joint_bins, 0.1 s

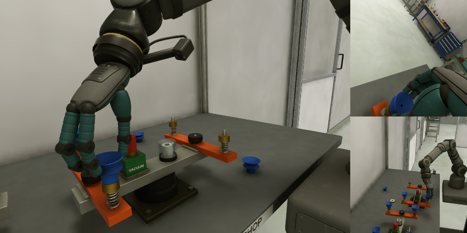R joints -28 26 29 87 25 53 -74, 288 430 146, 0 0 -100, -40 92 0, 36, tips 13 15 105, 18 63 106, 3 64 105. Torso joints 520. Base. Camera 58 506 247, 76 -61 -23, -63 -77 -6

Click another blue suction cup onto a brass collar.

128 127 128 126 128 131 130 151 128 122 128 128 133 128 128 132 128 128 128 128 128
